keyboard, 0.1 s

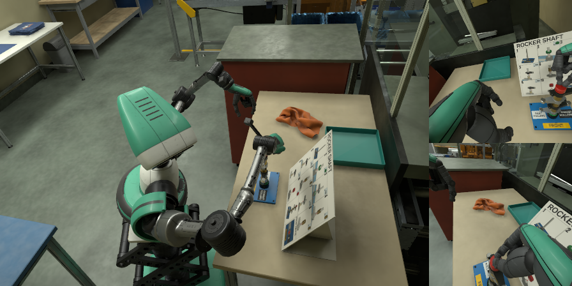R 105 830 878, -30 86 40, 81 1 59, 0, tips 15 39 125, 16 52 126, 6 43 74, -10 40 66, -21 39 60. L 46 778 1060, 4 94 -34, -99 1 -11, 28, tips 16 -17 124, 15 -76 125, 7 -44 74, -10 -40 66, -21 -39 60. Base. Camera 1922, -8 66 75, 99 12 0

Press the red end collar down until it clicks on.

R> f2 thumb 0 1 -2 index 1 -2 -1 middle 0 0 -1 ring 0 0 -1 little 0 0 -1
